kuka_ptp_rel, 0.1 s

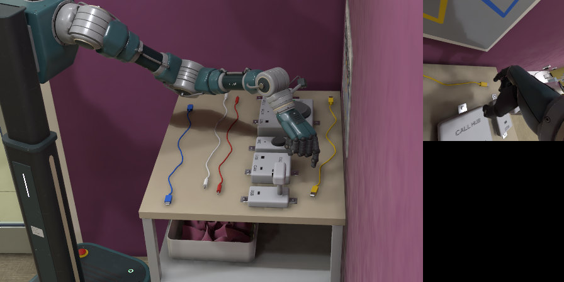R joints 41 28 88 84 -52 -69 5, 157 -754 890, -10 0 -99, -34 -94 4, 45, tips 16 6 122, 15 89 125, 6 44 74, -10 40 66, -21 39 59. Torso joints 721. Base. Camera -1329 -1370 1981, 72 44 -54, 48 -87 -6

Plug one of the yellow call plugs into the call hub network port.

PTP_REL {A1 -1.61, A2 0.38, A3 -0.42, A4 -0.59, A5 1.91, A6 0.73, A7 -4.24}
GRIP(31.2)
SET_thumb({thumb_x 1.0, thumb_y 1.6, thumb_z -1.3})
SET_index({index_x 1.0, index_y -5.6, index_z -8.0})
